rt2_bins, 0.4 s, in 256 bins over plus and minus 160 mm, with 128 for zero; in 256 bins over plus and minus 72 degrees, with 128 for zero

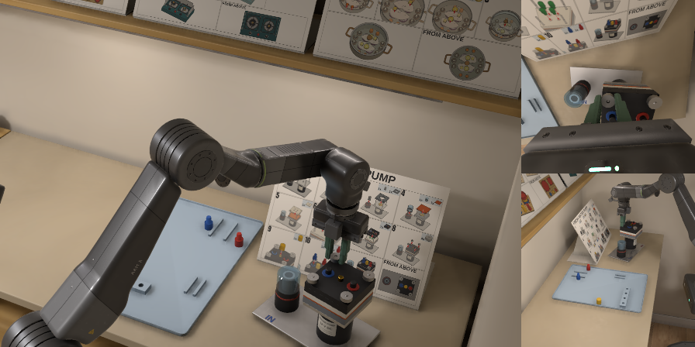R 524 -455 188, 0 0 -100, -30 -95 0, 23. Base. Camera -710 -540 1219, 81 17 -56, 23 -97 4

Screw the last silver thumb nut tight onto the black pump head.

0 128 128 127 128 128 49 255 128 128 128
